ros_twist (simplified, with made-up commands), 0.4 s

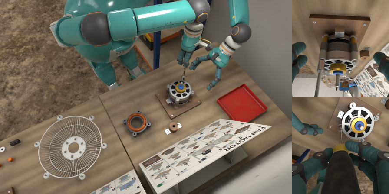R 477 55 245, 0 1 -100, 27 -96 0, 15, tips 0 -17 145, 12 15 145, -12 16 146. L 534 111 125, -12 -56 -82, 97 -23 1, 105, tips 0 61 146, 12 -60 147, -12 -61 147. Base. Camera 777 -405 930, -37 29 -88, 66 75 -3

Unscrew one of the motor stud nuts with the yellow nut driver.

right_twist: {linear: {x: -0.001, y: -0.002, z: 0.002}, angular: {x: 0.00, y: 0.00, z: 0.80}}
right_gripper: {position: 0.000}
right_thumb: {thumb_x: 0.000, thumb_y: 0.000, thumb_z: 0.000}
right_index: {index_x: 0.000, index_y: 0.000, index_z: 0.000}
right_middle: {middle_x: 0.000, middle_y: 0.000, middle_z: 0.000}
left_twist: {linear: {x: 0.000, y: 0.000, z: 0.000}, angular: {x: 0.00, y: 0.00, z: 0.00}}
left_gripper: {position: 0.105}
left_thumb: {thumb_x: 0.000, thumb_y: 0.000, thumb_z: 0.000}
left_index: {index_x: 0.000, index_y: 0.000, index_z: 0.000}
left_middle: {middle_x: 0.000, middle_y: 0.000, middle_z: 0.000}
cmd_vel: {linear: {x: 0.000, y: 0.000}, angular: {z: 0.000}}
